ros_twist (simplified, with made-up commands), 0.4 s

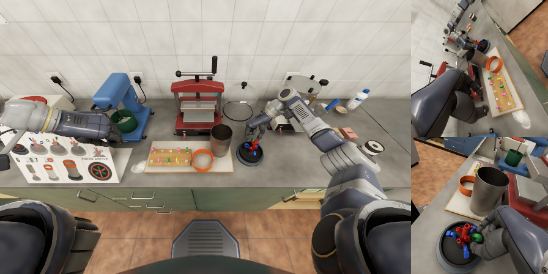R 505 -231 98, -36 -1 -93, 11 99 -5, 12, tips 15 27 124, 15 66 125, 7 43 72, -10 41 66, -21 39 59. L 351 290 291, 24 5 -97, -20 98 0, 12, tips 15 -28 124, 15 -66 125, 7 -43 74, -10 -40 66, -21 -39 59. Base. Head 0 53. Camera 108 0 641, 61 0 -80, 0 -100 0

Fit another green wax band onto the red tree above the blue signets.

right_twist: {linear: {x: 0.038, y: 0.007, z: 0.103}, angular: {x: 0.00, y: 0.00, z: 0.00}}
right_gripper: {position: 0.012}
right_thumb: {thumb_x: 0.000, thumb_y: 0.000, thumb_z: 0.000}
right_index: {index_x: 0.000, index_y: 0.000, index_z: 0.000}
right_middle: {middle_x: 0.000, middle_y: 0.000, middle_z: 0.005}
right_ring: {ring_x: 0.000, ring_y: 0.000, ring_z: 0.000}
right_little: {little_x: 0.000, little_y: 0.000, little_z: 0.000}
left_twist: {linear: {x: 0.000, y: 0.000, z: 0.000}, angular: {x: 0.00, y: 0.00, z: 0.00}}
left_gripper: {position: 0.013}
left_thumb: {thumb_x: 0.000, thumb_y: 0.000, thumb_z: 0.000}
left_index: {index_x: 0.000, index_y: 0.000, index_z: 0.000}
left_middle: {middle_x: 0.000, middle_y: 0.000, middle_z: 0.000}
left_ring: {ring_x: 0.000, ring_y: 0.000, ring_z: 0.000}
left_little: {little_x: 0.000, little_y: 0.000, little_z: 0.000}
cmd_vel: {linear: {x: 0.000, y: 0.000}, angular: {z: 0.000}}
head: {pan: 0.00, tilt: 0.00}
